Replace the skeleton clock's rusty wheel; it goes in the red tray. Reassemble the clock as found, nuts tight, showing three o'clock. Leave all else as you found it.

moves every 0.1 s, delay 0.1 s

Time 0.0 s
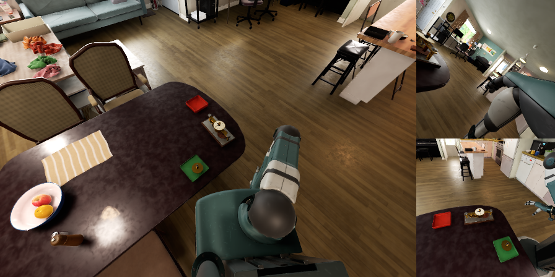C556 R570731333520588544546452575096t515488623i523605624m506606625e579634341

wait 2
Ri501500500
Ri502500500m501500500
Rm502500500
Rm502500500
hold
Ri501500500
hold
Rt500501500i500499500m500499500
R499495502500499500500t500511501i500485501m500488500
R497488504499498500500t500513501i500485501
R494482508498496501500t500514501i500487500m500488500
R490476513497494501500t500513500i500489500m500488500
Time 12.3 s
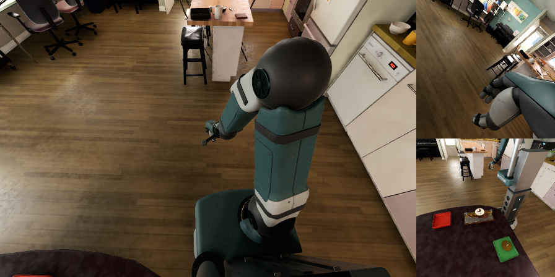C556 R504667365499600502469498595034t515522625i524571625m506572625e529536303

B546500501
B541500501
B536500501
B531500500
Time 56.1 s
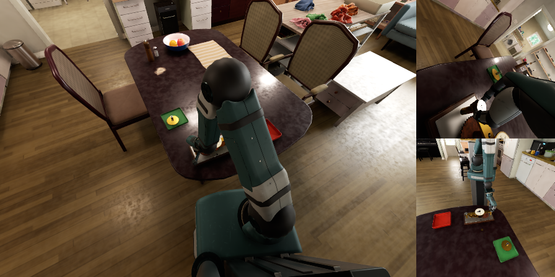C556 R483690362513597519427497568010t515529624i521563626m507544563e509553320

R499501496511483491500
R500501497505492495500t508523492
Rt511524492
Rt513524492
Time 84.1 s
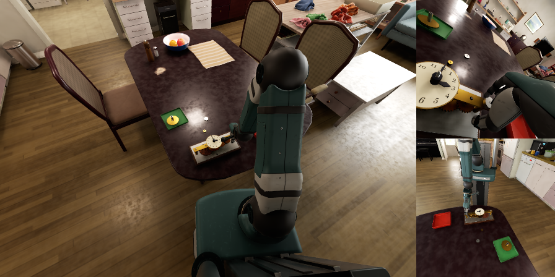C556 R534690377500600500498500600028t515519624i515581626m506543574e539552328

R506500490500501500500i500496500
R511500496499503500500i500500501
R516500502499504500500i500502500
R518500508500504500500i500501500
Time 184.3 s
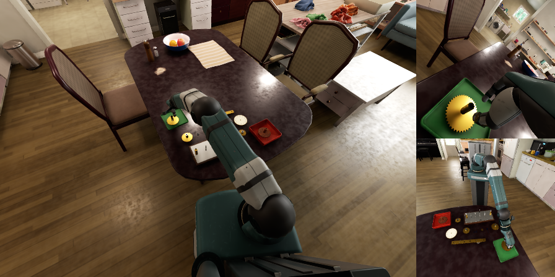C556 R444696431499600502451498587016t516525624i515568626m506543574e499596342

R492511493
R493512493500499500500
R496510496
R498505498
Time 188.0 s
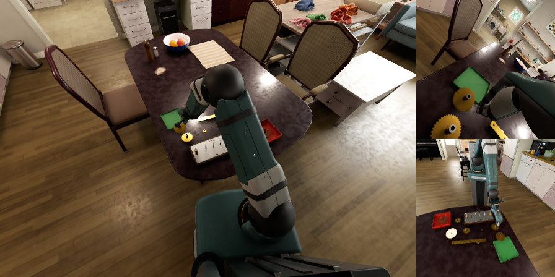C556 R466683402497600505454494588000t515539624i517553625m507544574e509561329

R489517515507500505500i499515500
R489522516508500505500
R490523513507500505500t500497500
R492520510506500504500
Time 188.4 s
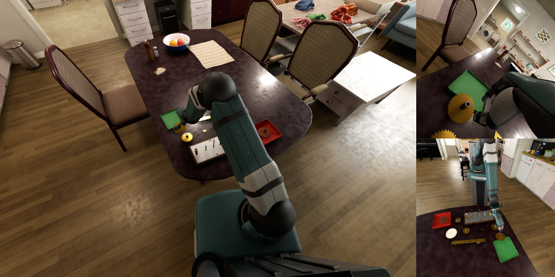C556 R461691408491598515455482587017t515525624i516569625m507544574e506569333

R495515506
R498508503502500501500
hold
hold
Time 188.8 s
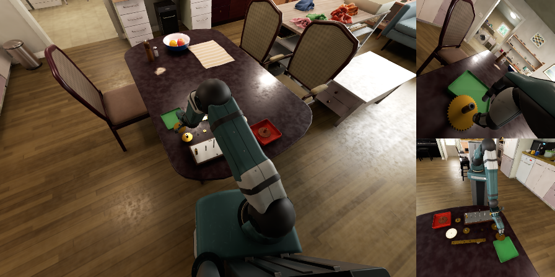C556 R459696411488597520455477586018t515524624i516569625m507544574e504576337

R495506499501499500500
R491512498502498500500
R492514498502498500500
R495511499502499500500
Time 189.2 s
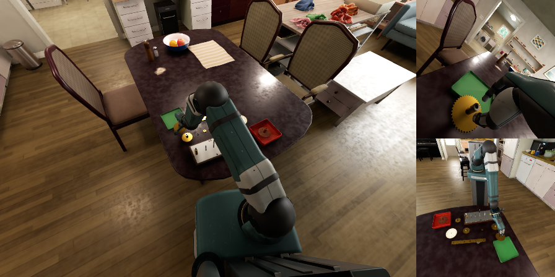C556 R457699411488597521453475585018t515524625i516569625m507544574e502579337

R498506499
hold
R500500500500500500500
R500500500
Rt500506500i499496500
hold
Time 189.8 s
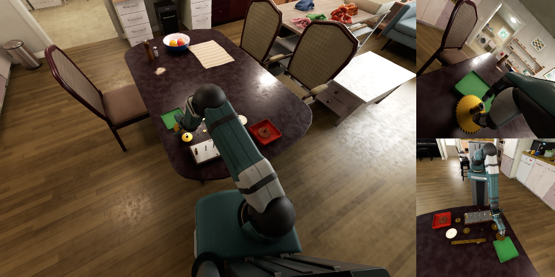C556 R456701411487597522453474584018t515524625i516569625m507544574e501582338

Rt500506500i500496500
Rt500505500i500495500
Rt500504500
Rt500505500i500495500
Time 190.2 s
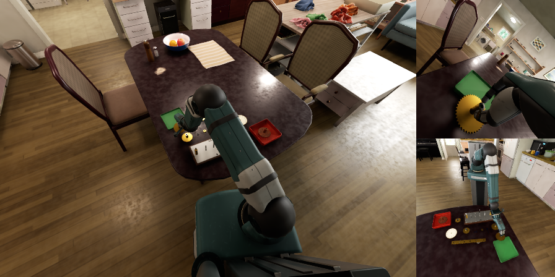C556 R456701410487597522453474584009t515531625i515565625m507544574e501582338

Rt500505500i501495500
Rt500500499i501495500
Rt500504499i500497499
Rt501510497i501492497m500500498
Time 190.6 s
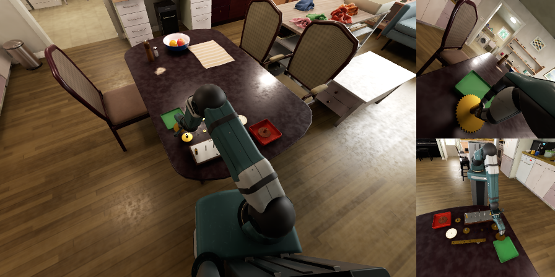C556 R456701411487597522453474584004t515533625i516560626m507544574e501582338

Rt502516495i502488495m500500497
Rt502517494i503486495m500500497
R500499500m500500497
R500495500i502486495m500500497
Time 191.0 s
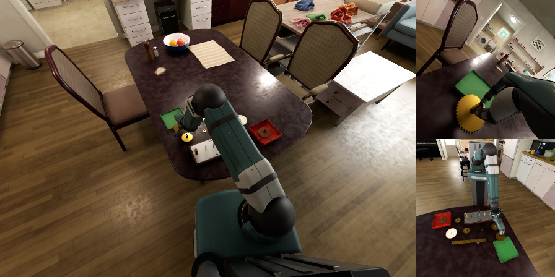C556 R456701410487597522453474584002t515535624i517559625m507544571e501582338

R500491500m500500497
R500487500m500500497
R501483499
R506478494m500500497
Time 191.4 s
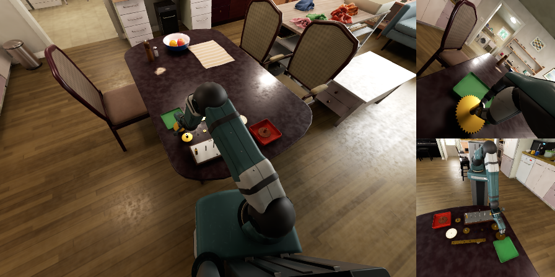C556 R456698410487597522453474584002t515535624i516560625m507544567e502579337

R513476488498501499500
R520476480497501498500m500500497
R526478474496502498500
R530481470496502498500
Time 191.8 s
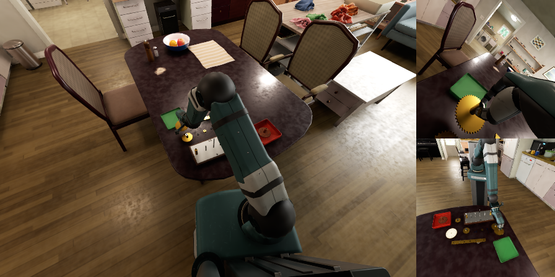C556 R462688404489597520453477586002t515535624i516560625m507544564e505569333

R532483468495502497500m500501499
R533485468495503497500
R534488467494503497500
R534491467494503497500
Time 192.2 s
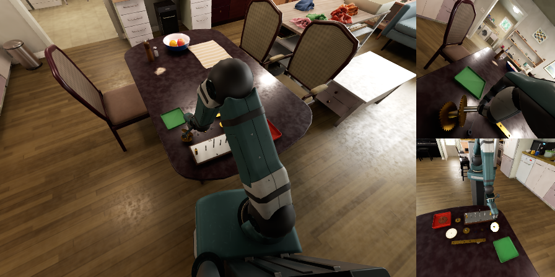C556 R476681390493599514456484589000t516542622i517553623m507545563e512556325

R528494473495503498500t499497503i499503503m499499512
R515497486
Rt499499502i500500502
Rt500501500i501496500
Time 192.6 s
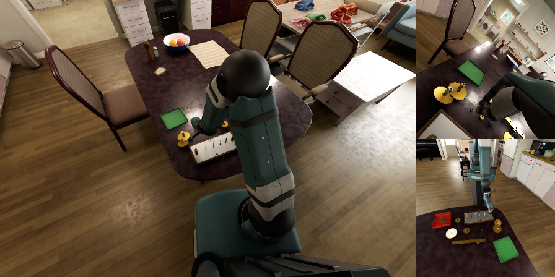C556 R485679381496599509459490591000t515540624i516556626m506543573e517548320

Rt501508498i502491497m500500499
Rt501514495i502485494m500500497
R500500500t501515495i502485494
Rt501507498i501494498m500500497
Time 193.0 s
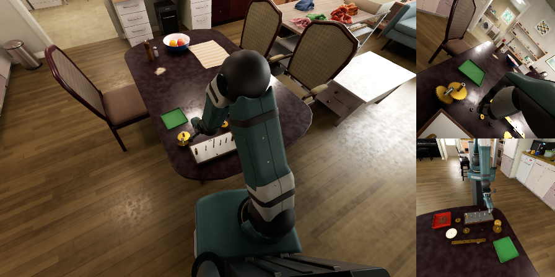C556 R485679381496600509459490591000t515542624i517552625m506544572e517548320

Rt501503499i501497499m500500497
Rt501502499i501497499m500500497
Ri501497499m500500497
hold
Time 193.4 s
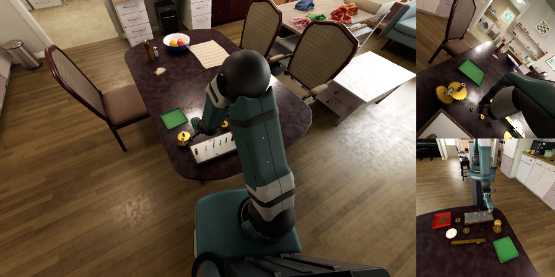C556 R485679381496600509459490591000t515541624i517553626m506544569e517548320

hold
R498497502t500500499i500500499m500500501
R495493505499500500500t500492500i499508500m500500504
R489496511497500499500t500484500i498515500m500500506
R484504516495499499500t500484500i498515500m500500505
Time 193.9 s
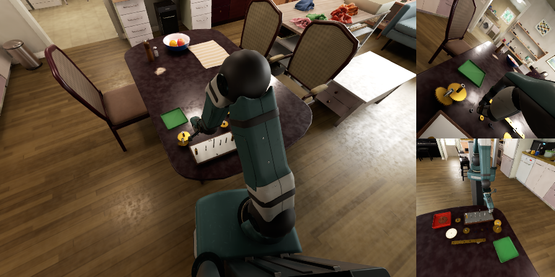C556 R484677382496600508459491591000t515540624i517554625m506544569e517548319

R479513520494499498500t500490500
R476518523494499498500
R476521523494500499500
R478523521494500499500
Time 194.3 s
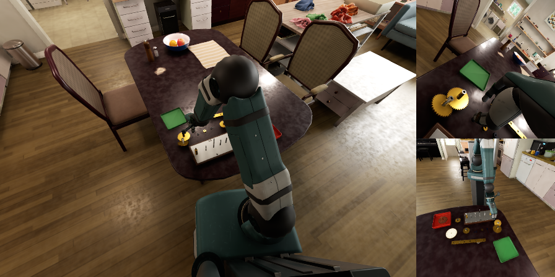C556 R476682390498600500458500591017t515525624i515569625m506544574e513554324

R481523518495500499500
R485521515497500499500
R489518511498500499500
R493516507
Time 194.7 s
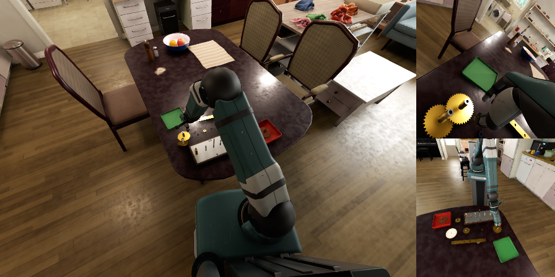C556 R468692397500600492458508590017t515524624i515569625m506544574e507566332

R497511503500500500500t500501500
R499504501500500500500
hold
hold
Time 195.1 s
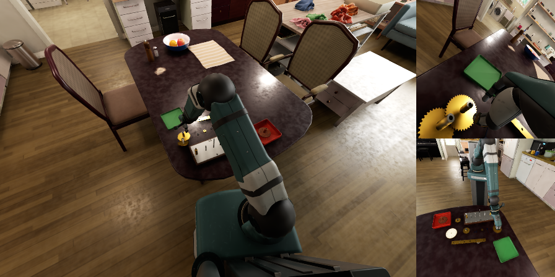C556 R466696399501600490458509590017t515525624i515569625m506544574e505570334

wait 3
R500499500
hold
hold
R494508496500496498500
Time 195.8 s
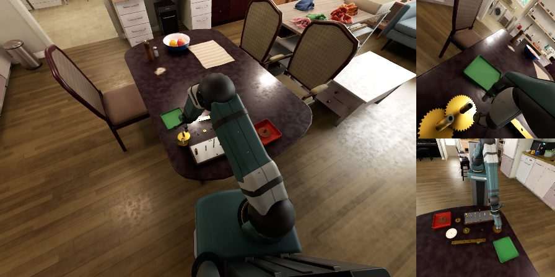C556 R466696399501600490458509590016t515525624i515569625m506544574e505570334

R489516492500493497500
R490517492499494497500
R494514495500496498500
R498508498
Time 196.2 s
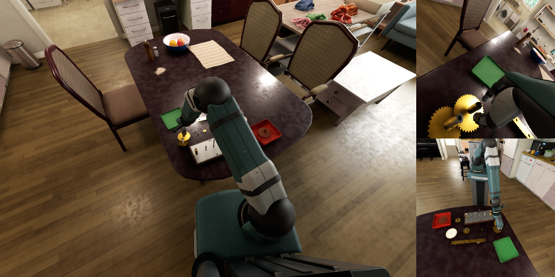C556 R463701397505599490452511587016t515525624i515569625m506544574e503574335

R499503499
hold
hold
Rt500504500i500497500
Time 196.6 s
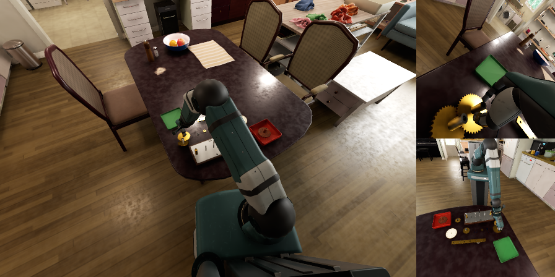C556 R462703397506599491450511586016t515525624i515569625m506544574e502575335

hold
Ri500497500
Rt500503500i500497500
Rt500503500i500497500
Rt500503500i500497500
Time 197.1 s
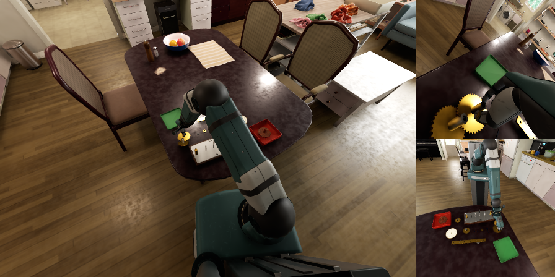C556 R462703397506599490450511586011t515529624i515566625m506544574e502575335

Rt500503500i500497500
Rt500503500i500497500
Rt500503500i500496500
Rt500499500i500496500
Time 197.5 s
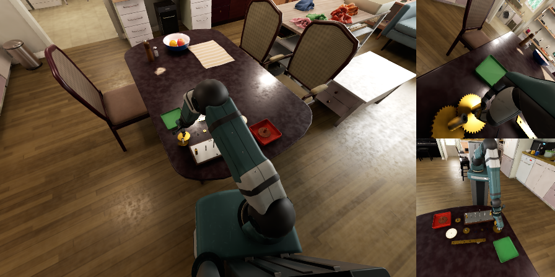C556 R462703397506599490450511586006t515533624i516562625m506544574e502575335

Ri501496500
Rt500504499i500497499
Rt501511497i502491497m500500498
Rt501517495i502486494m500500497
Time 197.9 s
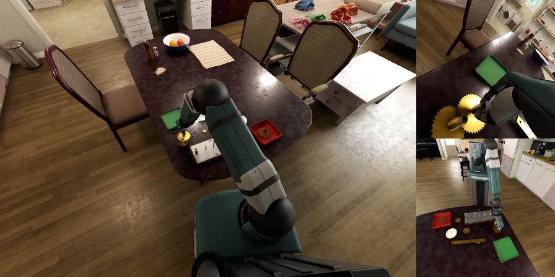C556 R462703397506599490450511586004t515533624i516559626m506544574e502575335

Rt501516495i502485494m500500497
Rt501516495i502485494m500500497
Rm500500497
R500498500m500500497
R500496500m500500497
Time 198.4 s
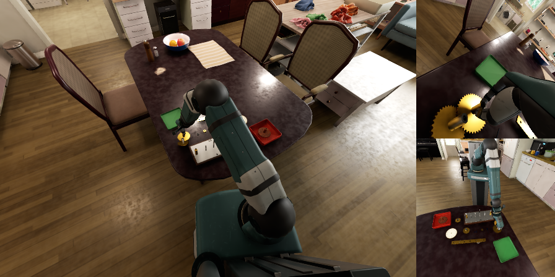C556 R462703397506599490450511586002t515534624i516558625m506544570e502575335

R500493500
R500491500m500500497
R500490500
R500489500m500500497
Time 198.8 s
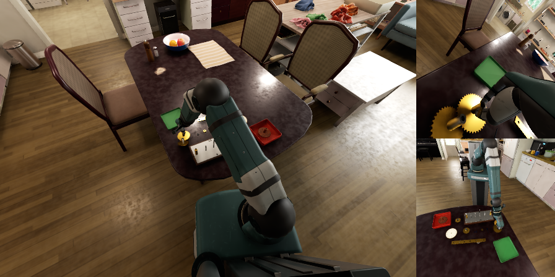C556 R462701397506599490450511586002t515534624i516558625m506544567e502574334

R500492500
hold
hold
hold
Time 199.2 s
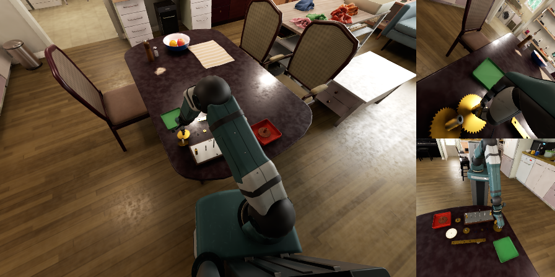C556 R462698397506599491450511586003t515534624i516558625m506544564e503572333

hold
R500498504
R500498509
R500497511500501500500
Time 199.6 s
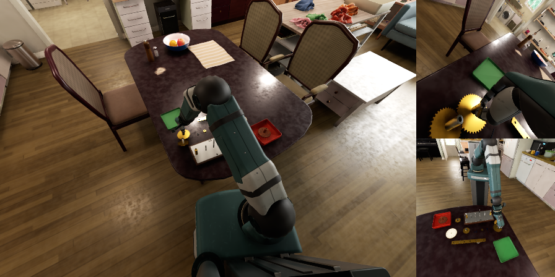C556 R462698397506599491450511586002t515534624i516558625m506544564e503572334

R500495511
R500491510500501500500
R500488507
R500485504
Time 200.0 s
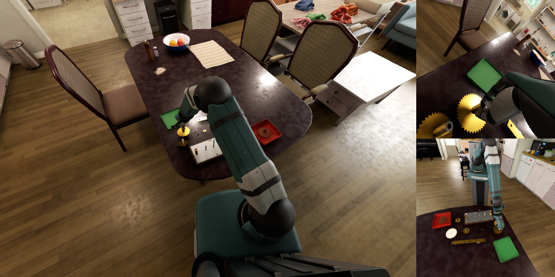C556 R462696402506599490451511587002t515534624i516558625m506544564e503573334

R501483500
R504483497500501500500
R507482493
R515483486501501501500t502517494m500501499
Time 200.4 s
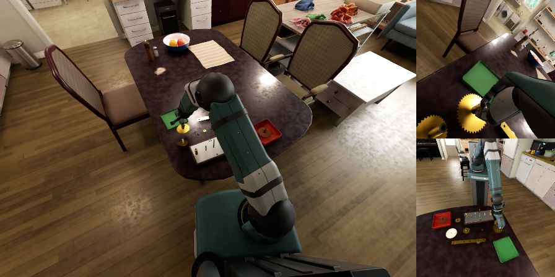C556 R462690402505599490452511587002t515534624i516558625m506544564e505568332

R522482479502502501500
R529483472503502502500
R534484467503503502500
R538486464503504502500
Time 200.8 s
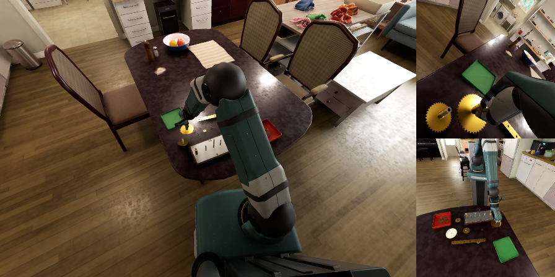C556 R471682394503600494454507588003t515534624i516558625m506545563e510557326

R539489464503504502500
R537493466503504501500
R534496468503504501500
R529500473503503501500
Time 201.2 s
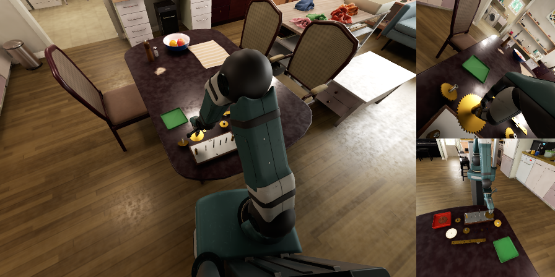C556 R486678378500600499459501591003t515534624i516558625m506545563e518547318

R524503478502503501500
R517507486501502500500
R510509492500501500500
R505507496500501500500
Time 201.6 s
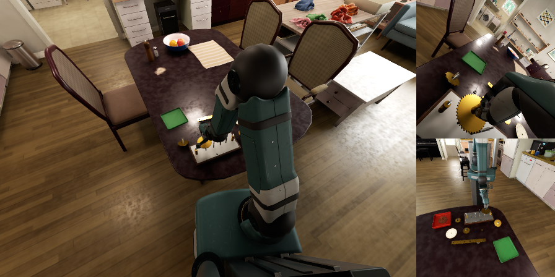C556 R496679369499600503463497593003t515534624i516558625m506545563e521544316

hold
hold
hold
R500501501
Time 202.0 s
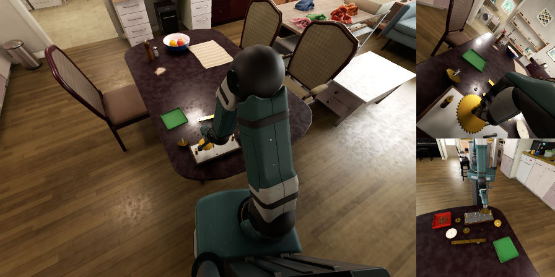C556 R497681368499600503464497593003t515534624i516558625m506545563e521545317

R500504501
R500504500
R500504500
R500503500
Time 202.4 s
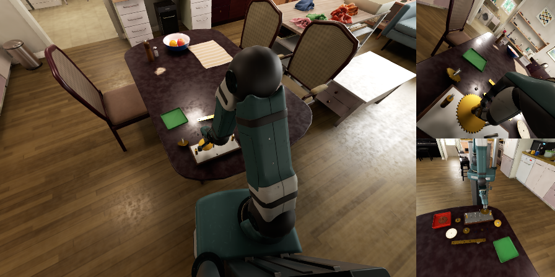C556 R498682368499600503464497593003t515534624i516558625m506545563e521546318

R500504500
hold
hold
hold
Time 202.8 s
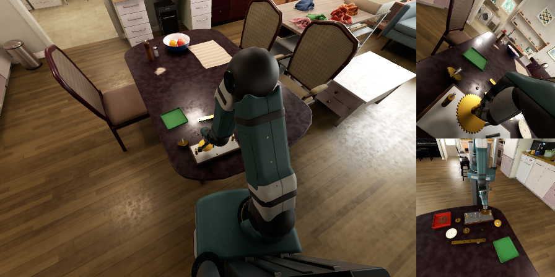C556 R497684368499600503464497593003t515534624i516558625m506545563e520547319

R500505500
R500511500
R500513500
R500513500
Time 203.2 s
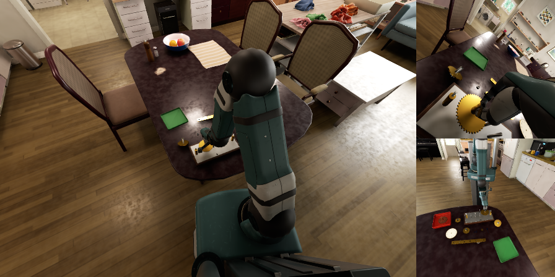C556 R497686368499600503464497593003t515534624i516558625m506545563e519549322

R500513500
R500514500
R500513500
R500512500
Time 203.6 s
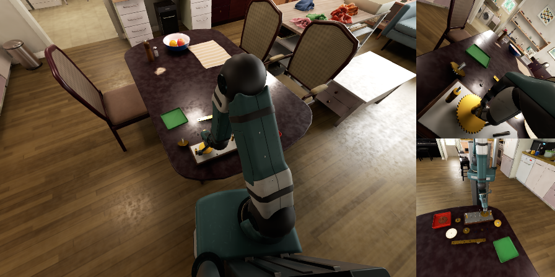C556 R497693368499600503464497593003t515534624i516558625m506545563e518554326

R500509500
R500505500
hold
hold
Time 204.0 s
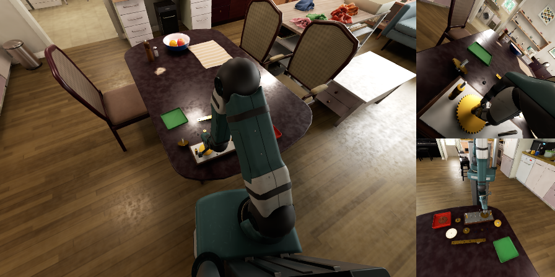C556 R497697368499600503464497593003t515534624i516558625m506545563e516558329

Rt503517494i502486495
hold
R500500500t502513496i502490497
Rt500504499i500496499
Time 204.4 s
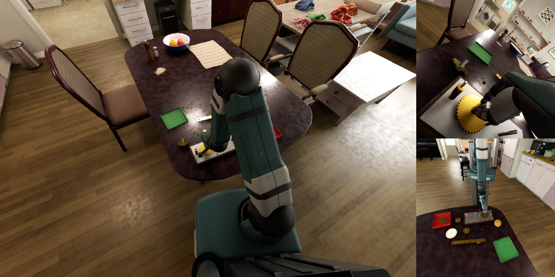C556 R497697368499600503464497593003t515534624i516559625m506545563e516558329

Rt500499500i500501500
Rt500497500i500503500
Rt500495500i500505500
Rt500492500i500508500m500498503
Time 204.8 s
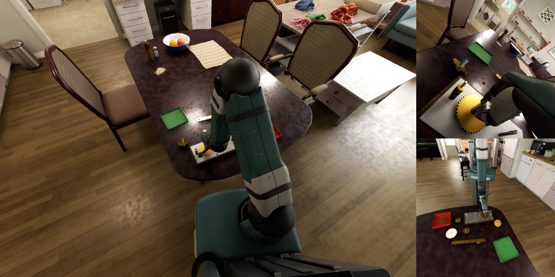C556 R497697368499600503464497593007t515532624i516561625m506545563e516558330

Rt500494500m500499503
Rm500499507
Rm500499507
hold
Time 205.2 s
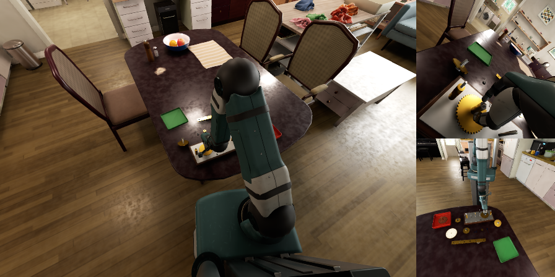C556 R497697368499600503464497593016t515525624i516568625m506544568e516558330

R501499500m500499503
R501492500m500500502
R500484500i499500500
R499478500499500500500m500501502
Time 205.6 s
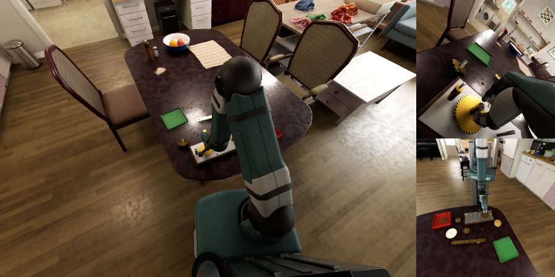C556 R498694368499600503464497593016t515525624i516569625m506542573e517557328

R497476502498501500500
R491481506496503502500
R485489510493505502500
R481496514490506502500
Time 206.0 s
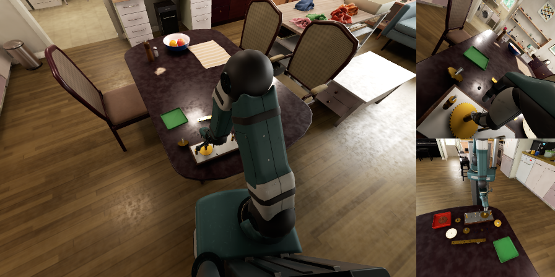C556 R495686370497600499467500594016t515525624i515569625m506543574e519549322

R478500516489507502500
R477503516489508503500
R477505515489509502500
R477506515489509502500
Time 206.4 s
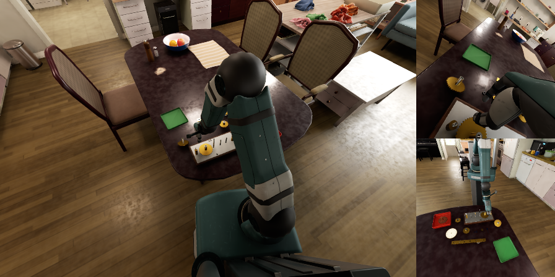C556 R485686376492598483477515596016t515525624i515569625m506543574e516551322

R477506516490509501500
R477508516490509501500
R478509515490509500500
R479510515491509500500
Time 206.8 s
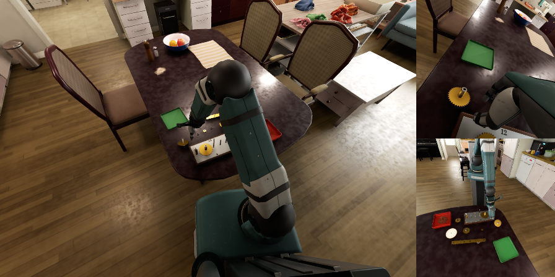C556 R476689382487594469490530595016t515525624i515569625m506543574e511557327

R479511514491508499500
R482511512492508499500
R485511510494507499500
R488512508496505500500
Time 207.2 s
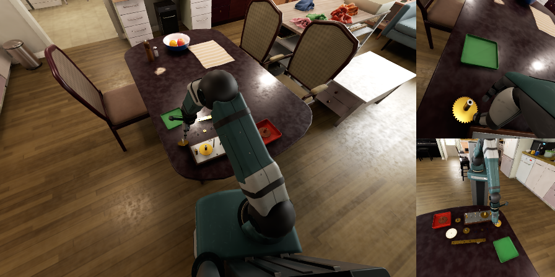C556 R467694387484590459502542591016t515525624i515569625m506543574e506567332

R492511506497504500500
R496507503
hold
hold
